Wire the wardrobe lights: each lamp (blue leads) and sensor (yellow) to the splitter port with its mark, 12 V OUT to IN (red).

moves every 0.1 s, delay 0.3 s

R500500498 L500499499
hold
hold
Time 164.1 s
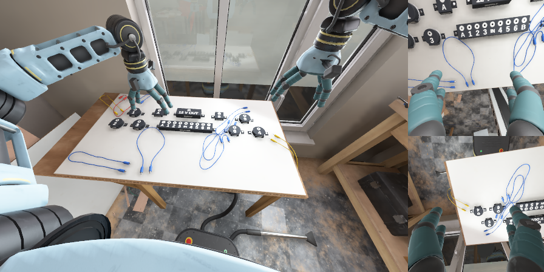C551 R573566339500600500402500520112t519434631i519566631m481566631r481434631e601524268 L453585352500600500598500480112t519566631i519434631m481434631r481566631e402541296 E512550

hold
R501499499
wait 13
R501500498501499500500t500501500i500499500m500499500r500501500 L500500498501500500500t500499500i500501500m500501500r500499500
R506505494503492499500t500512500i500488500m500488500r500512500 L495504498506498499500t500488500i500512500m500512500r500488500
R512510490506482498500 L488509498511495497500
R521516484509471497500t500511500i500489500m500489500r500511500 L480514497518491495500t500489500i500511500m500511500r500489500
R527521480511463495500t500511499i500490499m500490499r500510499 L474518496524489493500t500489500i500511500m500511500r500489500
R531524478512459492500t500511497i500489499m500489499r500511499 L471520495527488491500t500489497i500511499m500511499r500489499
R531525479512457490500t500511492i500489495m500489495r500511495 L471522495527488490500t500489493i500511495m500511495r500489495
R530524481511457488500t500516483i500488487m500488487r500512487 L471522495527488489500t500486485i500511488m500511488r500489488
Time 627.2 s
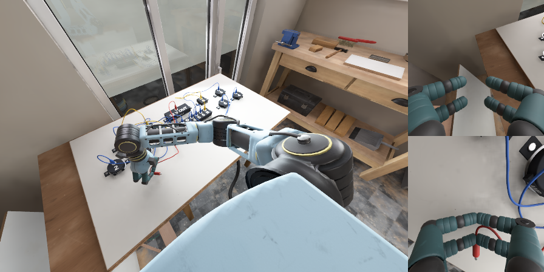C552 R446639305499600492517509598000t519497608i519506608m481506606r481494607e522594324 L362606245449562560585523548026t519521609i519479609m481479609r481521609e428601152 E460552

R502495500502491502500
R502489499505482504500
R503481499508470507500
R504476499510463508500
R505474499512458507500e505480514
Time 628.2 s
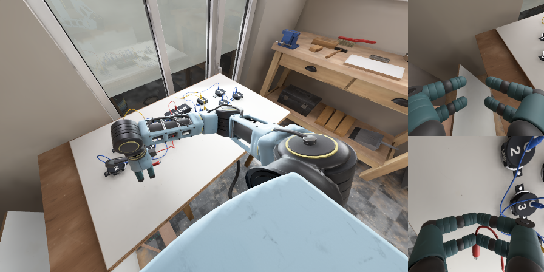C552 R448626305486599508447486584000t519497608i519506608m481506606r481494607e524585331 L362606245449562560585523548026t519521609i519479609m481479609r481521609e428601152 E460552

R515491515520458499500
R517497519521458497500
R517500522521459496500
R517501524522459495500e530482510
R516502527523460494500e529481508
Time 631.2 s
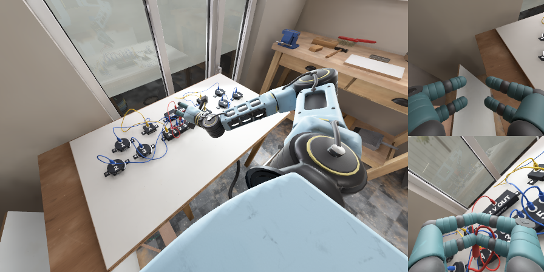C552 R477610372437526573568564535000t519497608i519506608m481506606r481494607e579559332 L362606245449562560585523548026t519521609i519479609m481479609r481521609e428601152 E460552

R501515519531496479500
R496533519523498485500
R492540516513499492500e469520512
R493535511
R496521505
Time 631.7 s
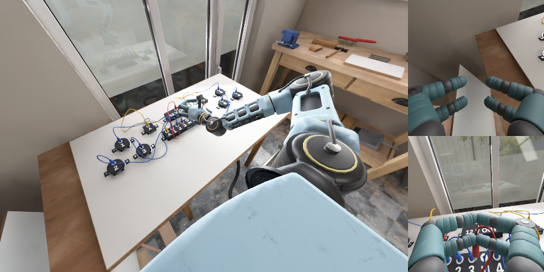C552 R479613382436507576577505564000t519497608i519506608m481506606r481494607e575563334 L362606245449562560585523548026t519521609i519479609m481479609r481521609e427601152 E460552

hold
hold
R501500499
hold
hold
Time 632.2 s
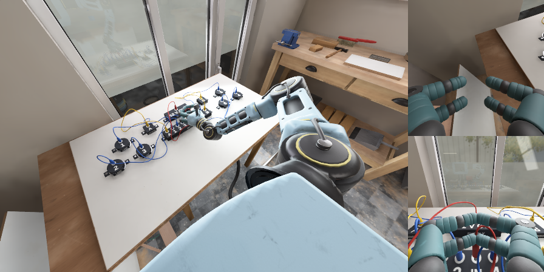C552 R477622385436505576576500565000t519497608i519506608m481506606r481494607e568568336 L362606245449562560585523548026t519521609i519479609m481479609r481521609e428601152 E460552

R499501503
R497503506
R497505507
R497507505
R498507503
R499507502
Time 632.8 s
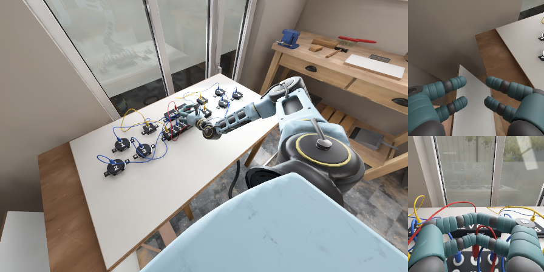C552 R476623387436505576577500564000t519497608i519506608m481506606r481494607e567568336 L362606245449562560585523548026t519521609i519479609m481479609r481521609e427601152 E460552

R499506501
R499505501
R499505501
R500506501
R501505499
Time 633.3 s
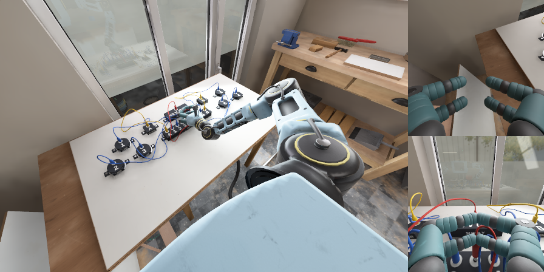C552 R475626388436505576576500564000t519497608i519506608m481506606r481494607e565570337 L362606245449562560585523548026t519521609i519479609m481479609r481521609e427601152 E460552

R502504498
R503504497
R504503495
R505503494
R505503494
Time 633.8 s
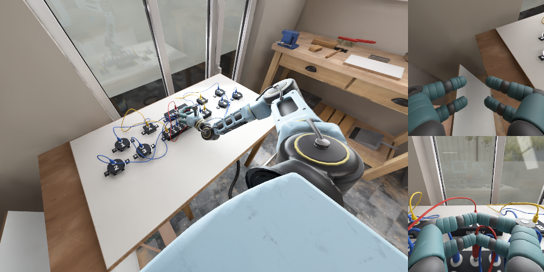C552 R475626388436505577577499564000t519497608i519506608m481506607r481494607e564570337 L362606245449562560585523548026t519521609i519479609m481479609r481521609e427601152 E460552

R506503494i500481483
R506503494r500515485
hold
Rt500513489
hold
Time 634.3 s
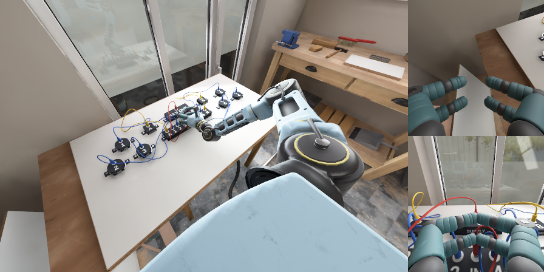C552 R476626386436505576577500564000t519497608i519506608m481506607r481494607e566570336 L362606245449562560585523548026t519521609i519479609m481479609r481521609e428601152 E460552

R502503497
hold
hold
hold
R502504498
R502505498
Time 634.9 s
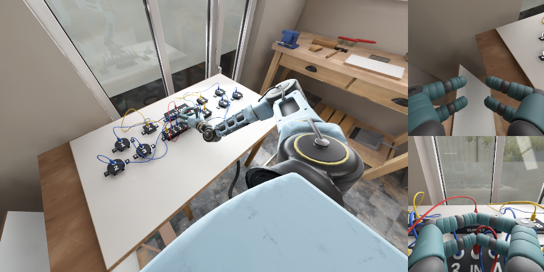C552 R477626386436504577577500564000t519497608i519506608m481506607r481494607e566570336 L362606245449562560585523548026t519521609i519479609m481479609r481521609e428601152 E460552

R502507498
R502509498
R502512498
R502513498
R502510499
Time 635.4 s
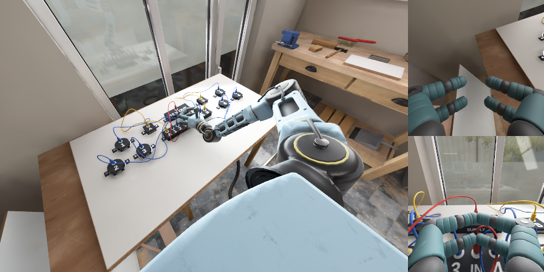C552 R476627386436504577577500564000t519497608i519506608m481506607r481494607e566571337 L362606245449562560585523548026t519521609i519479609m481479609r481521609e428601152 E460552

hold
hold
hold
R503506499
R503502499m500484484
R502501499
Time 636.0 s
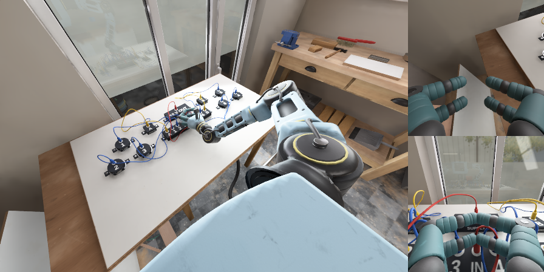C552 R476628386436504577577500564000t519497608i519506608m481506607r481494607e564572337 L362606245449562560585523548026t519521609i519479609m481479609r481521609e427601153 E460552

hold
hold
hold
hold
R502500499
Rm500485485
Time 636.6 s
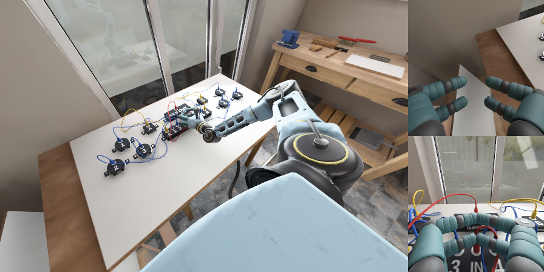C552 R477628385436505576577500564000t519497608i519506608m481506607r481494607e566571336 L362606245449562560585523548026t519521609i519479609m481479609r481521609e427601152 E460552

Rt500507493i500487488m500489490r500510490
Rt500497498i500499496m500500497r500500497
Rt500489500i500508500m500508501r500492501
Rt500490501i500509502m500509502r500491502
R501499499m500510503r500491503
Rm500508503r500496502
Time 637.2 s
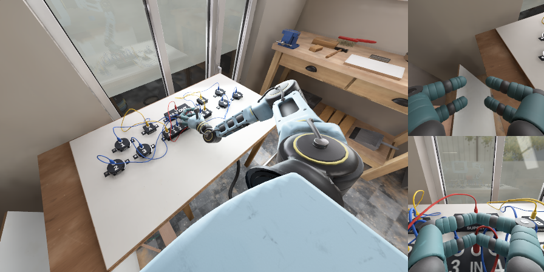C552 R477628385436505576577500564000t519495608i519506608m481506607r481494607e566571336 L362606245449562560585523548026t519521609i519479609m481479609r481521609e428601152 E460552

Ri500502500
Rt500496500i500504500m500507501r500497500
R503499497m500506500
R506498493t500494500i500506500m500508500r500495500
R511497487m500507500r500496500
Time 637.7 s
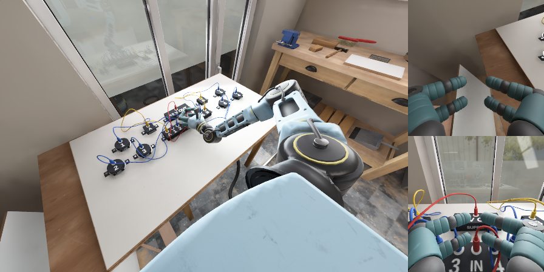C552 R477628385436505576577500564013t519485609i519515609m481517610r481485609e566571336 L362606245449562560585523548026t519521609i519479609m481479609r481521609e428601152 E460552

R516495482m500503500
R518493479m500498499
R517491480m500496499
R511493486
hold
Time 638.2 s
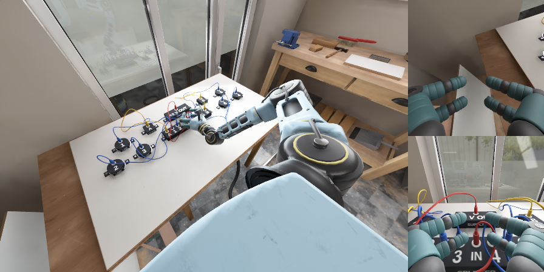C552 R480627381436505576577500564025t519479609i519521609m481525610r481480609e570570335 L362606245449562560585523548026t519521609i519479609m481479609r481521609e428601152 E460552

hold
Rm500499500
hold
R502499497
R508494490
